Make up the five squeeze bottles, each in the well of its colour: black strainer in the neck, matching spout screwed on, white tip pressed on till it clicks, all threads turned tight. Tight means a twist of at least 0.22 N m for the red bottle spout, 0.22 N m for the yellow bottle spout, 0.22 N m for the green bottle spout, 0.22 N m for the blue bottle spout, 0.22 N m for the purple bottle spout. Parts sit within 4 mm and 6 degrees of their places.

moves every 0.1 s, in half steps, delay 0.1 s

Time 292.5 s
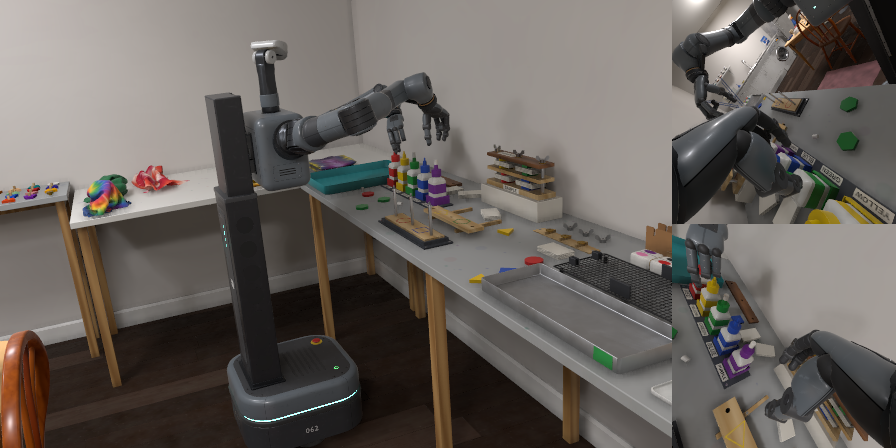C517 R573599796501600500566499575060t516508624i527584625m506585625r487540567e506562703 L546622870519596481516516597027t517487624i526431625m506456575r487460566e462600922

L473568444485520476500t500490500e469552498
L472572440484520474500t500499500i500503500m500500499
L471572438484520474500t500501500i500501500m500501500
L473570438486518473500t499497500m500501500
L475566441488518472500t500495499i500502499m500500499
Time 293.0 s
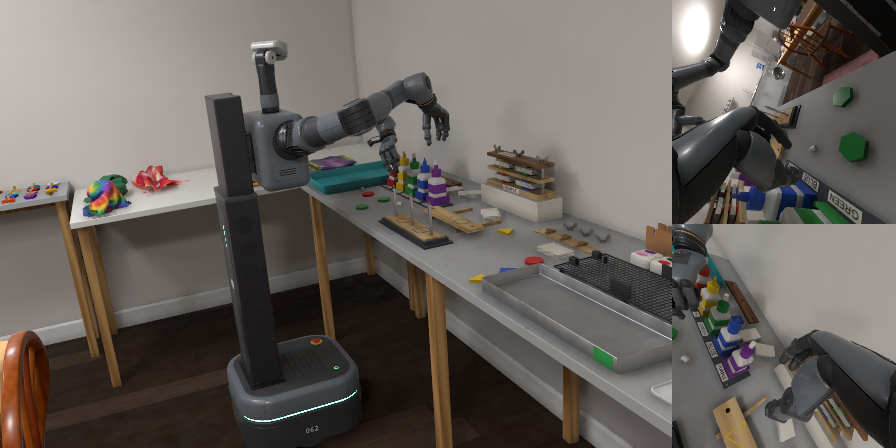C517 R573599796501600500566499575060t516508624i527584625m506585625r487540567e506562703 L540639854535587464537523590017t517478624i525434625m506456575r487460566e453614921

L477556451490514476500t500499500i500499500m500499500
L481546460492512482500t500499500i500500501
L485534471496508486500t500497500i500503500m500500499r500500499
L492522482498504490500t500499500i500499500m500500501r500500501
L496510491498502496500t500499500i500499500
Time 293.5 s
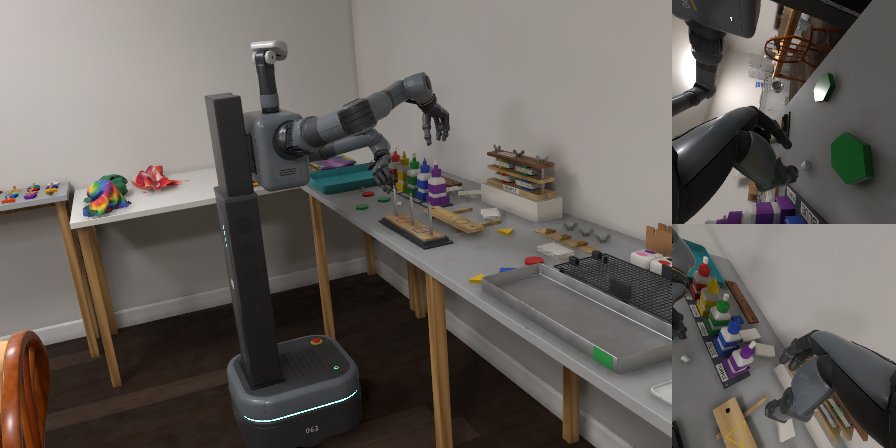C517 R573599796501600500566499575060t516508624i527584625m506585625r487540567e506562703 L535652842546575452552521583013t517475623i525434625m506456575r487460566e447625917

Lm500500501r500500501
hold
hold
L509510496500502500500
L519524489
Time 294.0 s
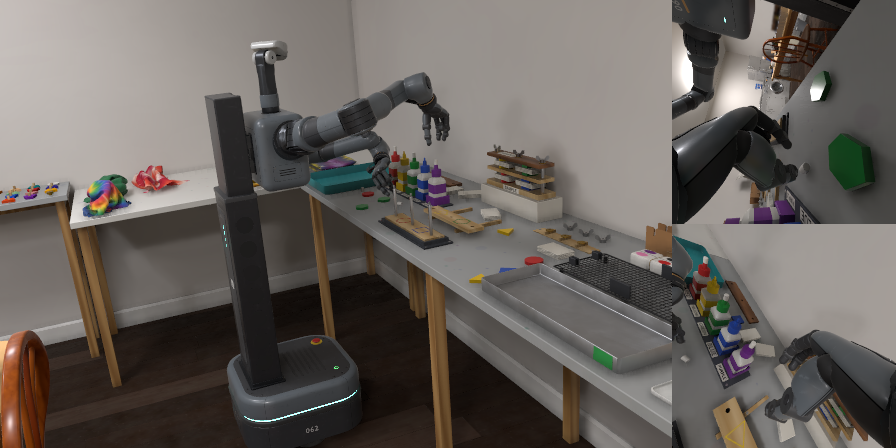C517 R573599796501600500566499575060t516508624i527584625m506585625r487540567e506562703 L535654840547574451554520582013t517474623i525433625m506456575r487460567e447626916

L525532483
L526536480500502500500
L523530482
L515522485t500497500i500504500
L508512492t500495500i500506500
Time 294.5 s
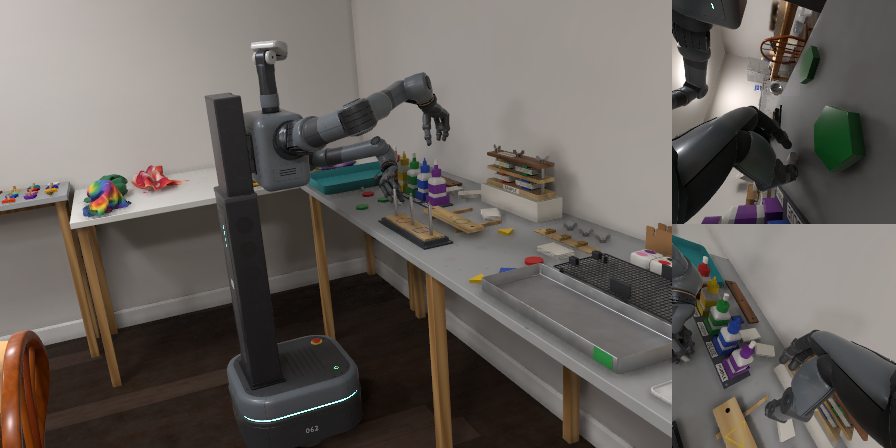C517 R573599796501600500566499575060t516508624i527584625m506585625r487540567e506562703 L541662836546574450555520581013t517474623i525434625m506456575r487460567e453629911

hold
Lt501496500i499506499
Lt501496500i499506500
Lt501496500
Lt501496500i499505500
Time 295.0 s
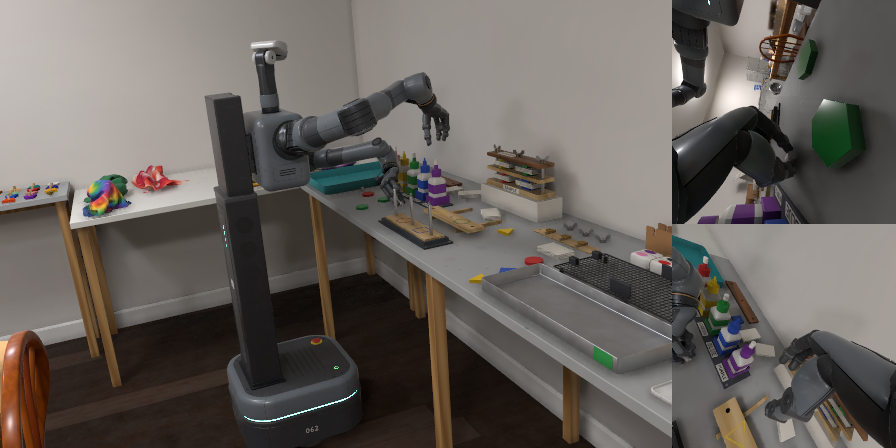C517 R573599796501600500566499575060t516508624i527584625m506585625r487540567e506562703 L542662835546574450555520581003t516468623i524442625m506456575r487460567e454629910

Lt501499500i500503499
Lt501496499i499505498m500500497r500500497
hold
Lt501493499i499507498m500500497r500500497
Lm500500497r500500497
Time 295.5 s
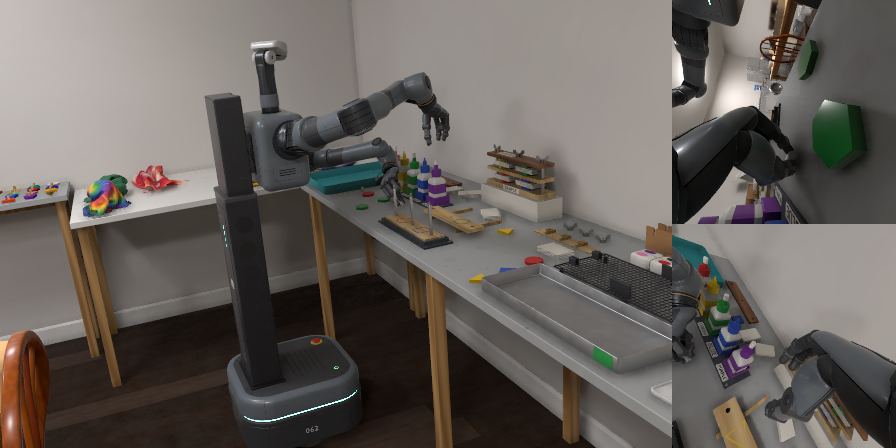C517 R573599796501600500566499575060t516508624i527584625m506585625r487540567e506562703 L542662835546574450555520581001t516467623i524443625m506456573r487460565e454629910

Lm500500497r500500497
Lm500500497r500500497
hold
L500496500t502495498m500500497r500499498e501492506
L498488501
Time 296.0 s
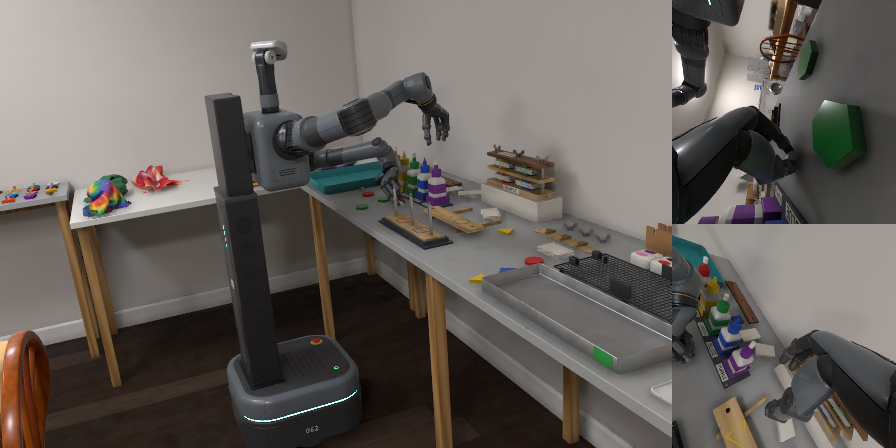C517 R573599796501600500566499575060t516508624i527584625m506585625r487540567e506562703 L541662835546574450555520581000t515467624i524443625m506456569r487460561e454629910

L499472503501498502500
L495460504500496504500t502496499i500505498m500500501
L489462509496490517500t501495499r500500501
L483470516494484531500
L477478523493478540500
